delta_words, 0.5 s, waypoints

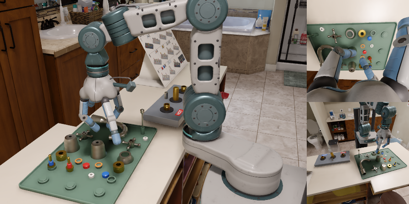R -151 444 780, 1 100 1, -90 1 -44, 19, tips 0 -19 158, 123 0 138, 0 20 158, -124 0 138. Base. Camera 589, 0 43 90, 100 1 0

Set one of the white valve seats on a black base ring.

R left 36 down 63 near 63 ccw 2 close 1i501500500m500500499r499500500 B500500500
